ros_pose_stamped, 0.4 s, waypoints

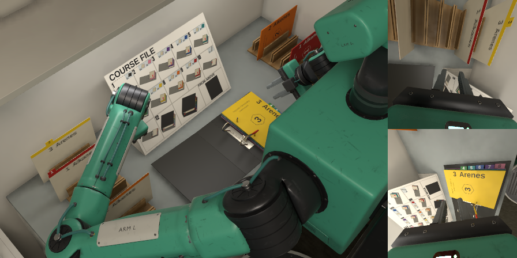R 415 -306 1005, 57 21 -80, -82 4 -57, 28. L 591 163 1051, 30 1 -96, 96 -2 29, 30. Base. Camera -86 574 2086, 42 -43 -79, -72 -70 0
right_pose: {position: {x: 0.4149, y: -0.3059, z: 1.0055}, orientation: {x: -0.679, y: 0.661, z: -0.138, w: 0.288}}
right_gripper: {position: 0.0284}
left_pose: {position: {x: 0.5908, y: 0.1628, z: 1.0510}, orientation: {x: 0.705, y: 0.693, z: 0.112, w: 0.099}}
left_gripper: {position: 0.0304}
base: {forward: 0.0000, left: 0.0000, turn_left: 0.000}

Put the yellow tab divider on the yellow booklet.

right_pose: {position: {x: 0.4039, y: -0.3231, z: 1.0108}, orientation: {x: -0.759, y: 0.522, z: -0.175, w: 0.346}}
left_pose: {position: {x: 0.7514, y: 0.2125, z: 1.0450}, orientation: {x: 0.698, y: 0.701, z: 0.147, w: 0.025}}
base: {forward: 0.0001, left: 0.0001, turn_left: 0.000}
